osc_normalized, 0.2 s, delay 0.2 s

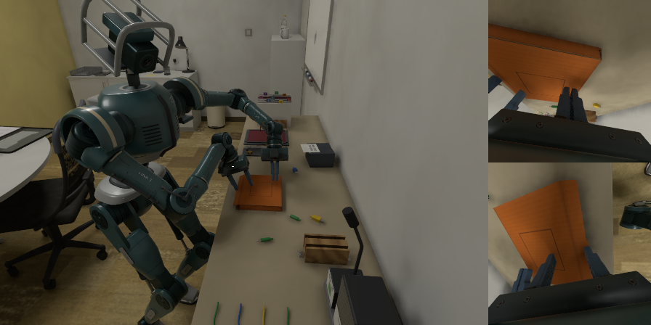R 334 170 820, 32 18 -93, -88 -31 -36, 55. L 439 253 831, 26 -56 -79, 94 34 7, 3. Base. Camera 762 -697 1435, -39 79 -47, 90 43 -2

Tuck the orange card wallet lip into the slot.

[0.003, 0.001, -0.008, 0.000, 0.000, 0.000, -0.01, 0.139, -0.039, -0.082, -0.005, 0.074, -0.007, 0.88, 0.000, 0.000, 0.000]
